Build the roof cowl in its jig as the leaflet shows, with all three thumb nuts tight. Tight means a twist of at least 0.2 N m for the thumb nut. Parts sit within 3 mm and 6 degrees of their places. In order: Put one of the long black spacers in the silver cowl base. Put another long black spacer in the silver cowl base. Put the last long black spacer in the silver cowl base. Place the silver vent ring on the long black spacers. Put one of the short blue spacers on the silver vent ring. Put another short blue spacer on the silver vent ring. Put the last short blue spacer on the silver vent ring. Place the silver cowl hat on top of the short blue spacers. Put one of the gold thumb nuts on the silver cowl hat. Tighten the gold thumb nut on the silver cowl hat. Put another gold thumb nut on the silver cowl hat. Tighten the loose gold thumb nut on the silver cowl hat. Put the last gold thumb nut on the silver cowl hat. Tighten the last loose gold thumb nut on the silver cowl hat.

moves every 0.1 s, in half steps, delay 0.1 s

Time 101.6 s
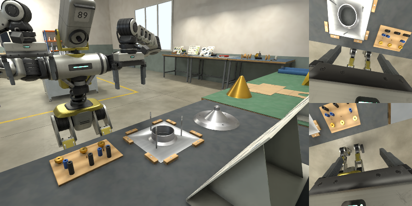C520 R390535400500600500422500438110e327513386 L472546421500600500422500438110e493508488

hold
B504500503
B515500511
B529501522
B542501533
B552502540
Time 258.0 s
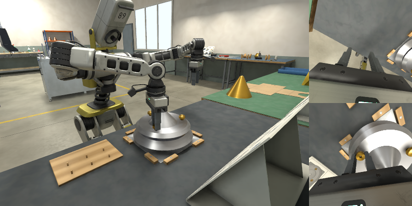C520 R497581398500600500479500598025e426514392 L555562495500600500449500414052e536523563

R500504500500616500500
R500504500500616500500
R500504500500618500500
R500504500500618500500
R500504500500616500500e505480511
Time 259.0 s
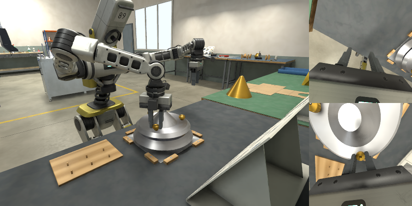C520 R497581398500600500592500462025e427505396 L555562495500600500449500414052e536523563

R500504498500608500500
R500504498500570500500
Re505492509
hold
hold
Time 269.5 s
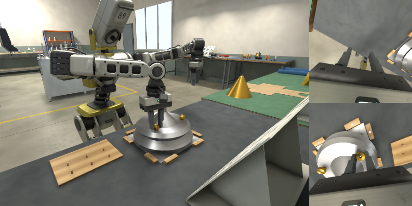C520 R497581397500600500408500462025e425520390 L555562495500600500449500414052e536523563

R500500500500618500500
R500500500500618500500e502486504
R500500500500620500500
R500500500500620500500
R500500500500620500500
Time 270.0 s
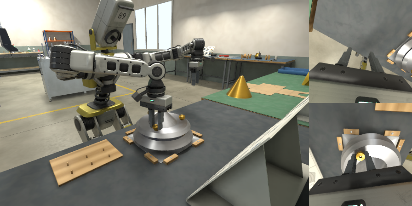C520 R497581397500600500425500566025e425516391 L555562495500600500449500414052e536523563

R500500500500620500500e503482506
R500500500500618500500
R500500500500618500500
R500500500500620500500
R500500500500620500500
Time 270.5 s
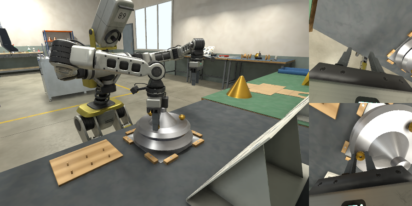C520 R497581398500600500526500597025e426513392 L555562495500600500449500414052e536523563

R500500500500620500500
R500500500500620500500e505478511
R500500500500620500500
R500500500500618500500
R500500500500618500500
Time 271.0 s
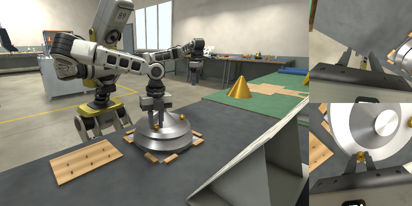C520 R497581398500600500598500518025e427508394 L555562495500600500449500414052e536523563

R500500500500620500500
R500500500500620500500
R500500500500620500500
R500500500500612500500
R500500498500570500500
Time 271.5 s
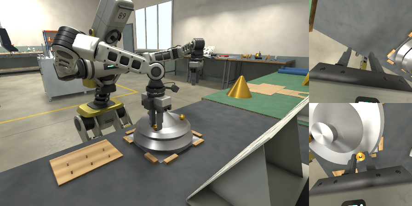C520 R497581398500600500560500420025e428504397 L555562495500600500449500414052e536523563

hold
hold
hold
R500500500500500500515
R500500500500500500508
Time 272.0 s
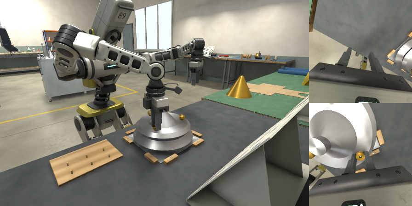C520 R497581398500600500543500410028e428503398 L555562495500600500449500414052e536523563

R500500500
hold
R500500500500474500500
R500500500500426500500e499508494
R500500500500392500500
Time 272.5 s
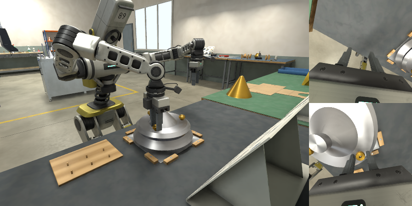C520 R497581397500600500564500423033e428503397 L555562495500600500449500414052e536523563

R500500500500382500500
R500502500500382502500
R500500500500380500500
R500500500500380500500
R500500500500382500500
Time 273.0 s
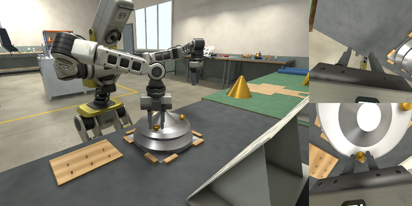C520 R497581397500600500599500513033e427508395 L555562495500600500449500414052e536523563

R500502500500382500500e497512494
R500500500500380500500
R500500500500380500500
R500500500500382500500
R500500500500382500500
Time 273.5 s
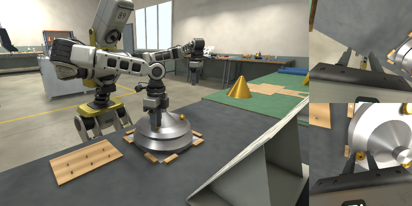C520 R497581397500600500533500595033e426512392 L555562495500600500449500414052e536523563

R500500500500380500500
R500500500500380500500e498508498
R500500500500380500500
R500500500500380500500
R500500500500382500500
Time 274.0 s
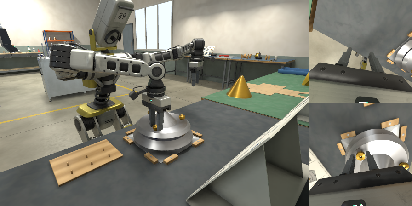C520 R497581397500600500422500562033e425516391 L555562495500600500449500414052e536524563

R500500500500382500500
R500500500500380500500
R500500500500380502500e504504500
R500502500500380502500
R502500502500382500500
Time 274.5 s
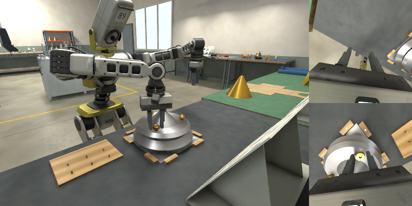C520 R497581397500600500405500467033e425519390 L555562495500600500449500414052e536523563

R500500500500382500500
R500500500500408500467
R500502500500454500500
R500500500
hold
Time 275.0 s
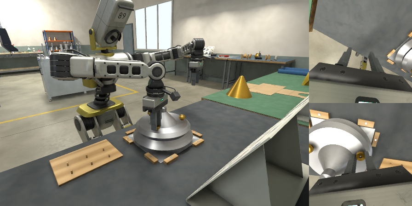C520 R497581397500600500454500411025e425521390 L555562495500600500449500414052e536523563

R500500500500528500500
R500500500500574500500
R500500500500608500500e503484504
R500500500500618500500
R500500500500618500500
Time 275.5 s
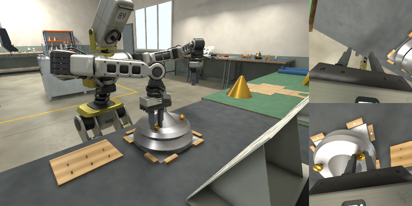C520 R497581397500600500408500462025e425519390 L555562495500600500449500414052e536523563

R500500500500618500500
R500500500500620500500
R500500500500620500500
R500500500500620500500e500484504
R500500500500620500500
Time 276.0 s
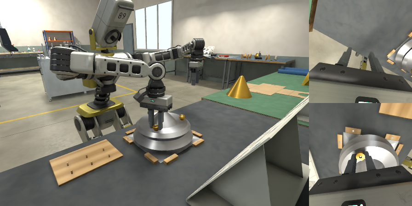C520 R497581397500600500418500557025e425517391 L555562495500600500449500414052e536523563

R500500500500620500500
R500500500500618500500
R500500500500618500500
R500500500500620500500e505480509
R500500500498620500500
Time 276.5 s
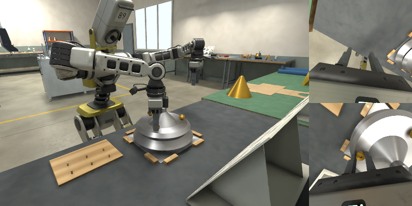C520 R497581398500600500515500599025e426514392 L555562495500600500449500414052e536523563

R500500500498620500500
R500500498500620500500
R500500498500618500500
R500500498500618500500
R500500498500620500500
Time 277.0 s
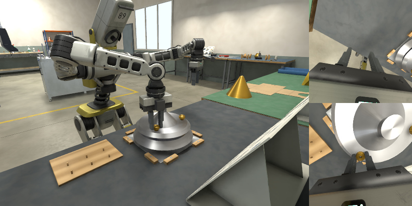C520 R497581398500600500598500519025e427509394 L555562495500600500449500414052e536523563

R500500498500620500500
R500500498500620500500e506476515
R500500498500620500500
R500500498500620502500
R500500498500592502500
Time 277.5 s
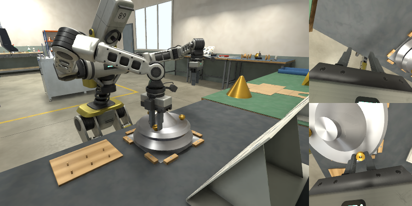C520 R497581398500600501560500420025e428503397 L555562495500600500449500414052e536523563

R500500498500544500500
R500500498500512500500
hold
hold
R500500498500500500514
R500500498500500500508
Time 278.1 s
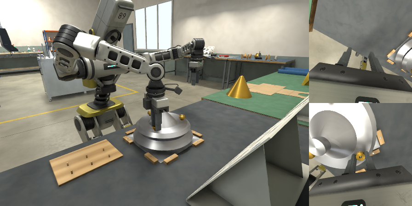C520 R497581398500600500543500410025e429503398 L555562495500600500449500414052e536523563

hold
hold
R500500502500472502500
R500500502500424500500
R500500500500392500500
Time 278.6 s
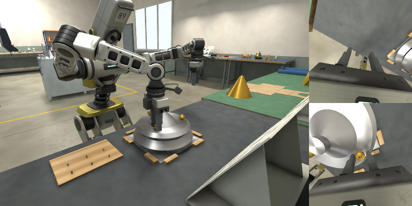C520 R497581398500600500556500417033e428504397 L555562495500600500449500414052e536523563

R498500500500382500500
R500500500500382500500
R500500500500382500500
R500500500500380500500
R500502500500380500500e497512494
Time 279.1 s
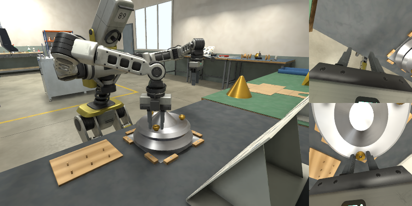C520 R497581398500600500600500501033e427508394 L555562495500600500449500414052e536523563

R500502500500382500500
R500500500500382500500
R500500500500380500500
R500500500500380500500
R500500500500380500500
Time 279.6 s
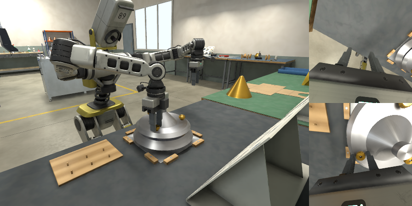C520 R497581397500600500543500590033e426513392 L555562495500600500449500414052e536523563

R500500500500382500500e497508496
R500500500500382500500
R502500500502380500500
R500500500502380500500
R500500500500380500500
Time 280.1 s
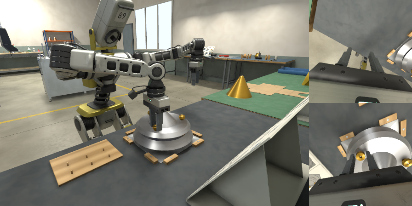C520 R497581397500600500438500578033e426516391 L555562495500600500449500414052e536523563

R500500500500380500500e496508498
R500500500500382500500
R500500500500382500500
R500502500500380500500
R500500500500380500500e500502500
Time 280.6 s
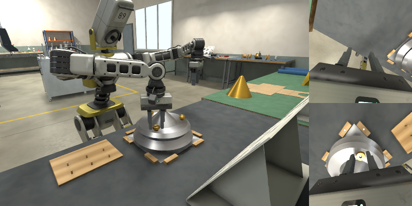C520 R497581397500600500402500478033e425519390 L555562495500600500449500414052e536523563

R500500500500382500500
R500500502500408500467
R500500500500454500500
R500500500
hold
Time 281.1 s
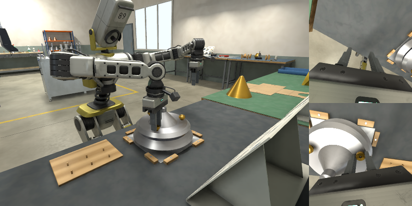C520 R497581397500600500454500411026e425521390 L555562495500600500449500414052e536523563

R500500500500526500500
R500500500500570500500
R500500500500602500500
R500500500500612500500
R500500500500612500500
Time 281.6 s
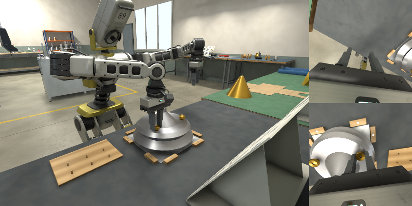C520 R497581397500600500414500449026e425520390 L555562495500600500449500414052e536523563

R500500500500612500500e503484504
R500500500500612500500
R500500500500612500500
R500500500500614500500
R500500500500614500500
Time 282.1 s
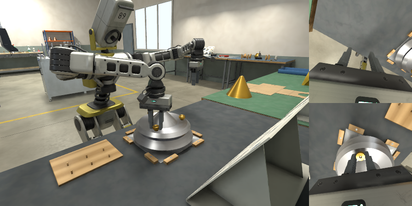C520 R497581397500600500408500539026e425517391 L555562495500600500449500414052e536523563

R500500500500612500500
R500500500500612500500e501482506
R500500500500612500500
R500500500500612500500
R500500500500612500500
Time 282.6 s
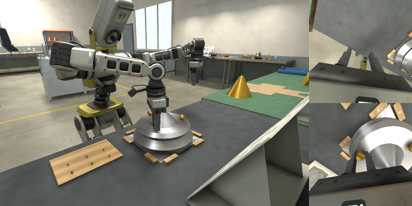C520 R497581398500600500489500599026e426514392 L555562495500600500449500414052e536523563

R500500500500614500500
R500500500500614500500
R500500500500612500500
R500500500500612500500e503480508
R500500500500612500500
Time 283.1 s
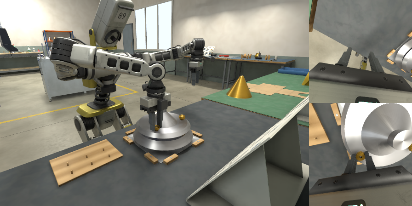C520 R497581398500600500587500550026e427510394 L555562495500600500449500414052e536523563

R500500500500614500500
R500500498500614500500
R500500498500588500500
R500500500500544500500
hold
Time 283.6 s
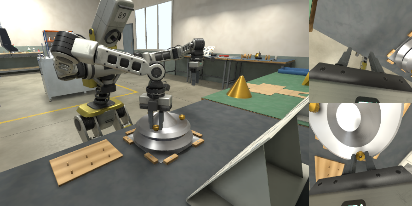C520 R497581397500600500594500467025e427507395 L555562495500600500449500414052e536523563

hold
R500500500500504500514
R500500500500504500510
hold
hold
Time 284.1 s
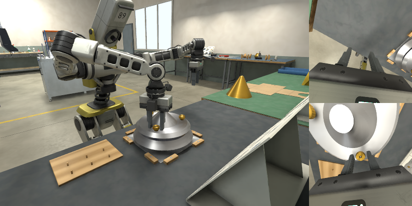C520 R497581397500600500592500461035e427507395 L555562495500600500449500414052e536523563

hold
hold
R500478500
R498454500
R485432492
R466422482
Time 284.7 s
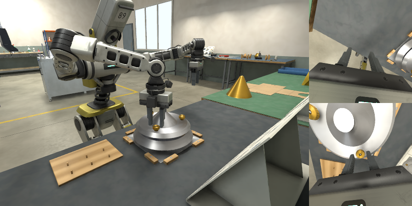C520 R496577397500600500592500461035e426505396 L555562495500600500449500414052e536523563

R439434469
R418456460e418472480
R409472455
R408474457
R408476457
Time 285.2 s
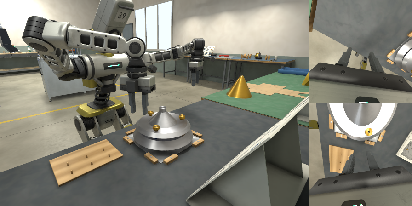C520 R477561388500600500592500461035e402497391 L555562495500600500449500414052e536523563

R412476457
R432482466500500502500
R452488476
R475494487
hold
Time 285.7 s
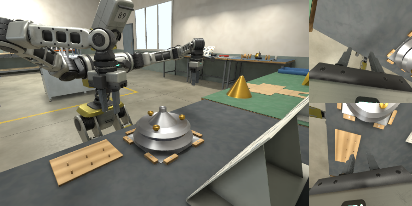C520 R459556380500600500592500461035e387498389 L555562495500600500449500414052e536523563

hold
hold
hold
hold
hold
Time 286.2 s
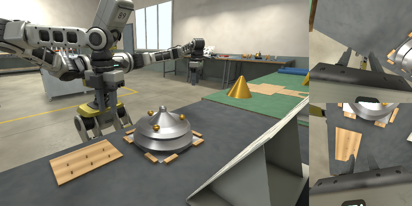C520 R458556379500600500592500461035e387498389 L555562495500600500449500414052e536523563

hold
hold
hold
hold
hold
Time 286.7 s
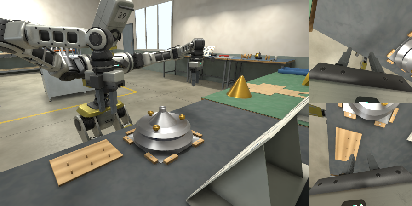C520 R458556379500600500592500461035e387498389 L555562495500600500449500414052e536523563

done
